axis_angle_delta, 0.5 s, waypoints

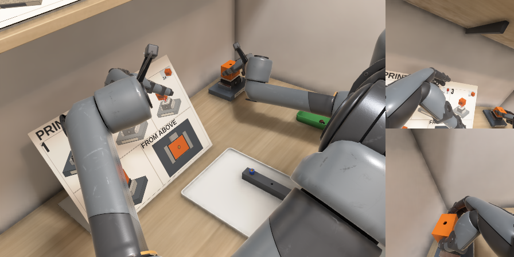R 659 -380 88, 82 0 -57, -1 -100 -2, 50, tips 17 10 124, 26 76 124, 6 76 124, -14 43 56. L 557 106 308, 16 -81 -56, -99 -16 -5, 96, tips 17 13 122, 29 -106 123, 6 -107 125, -18 -107 121. Base. Camera 56 504 684, 53 -57 -63, -77 -63 -7

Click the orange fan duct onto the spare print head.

right position: -0.1 0.1 -0.4; gripper: 3.5; thumb: 0.4 3.8 -0.9; index: -0.2 -2.0 -0.5; middle: 0.0 -1.9 -0.6; ring: 0.0 0.0 0.0
left position: 0.0 0.0 0.0
base: 0.0 0.0 0.0
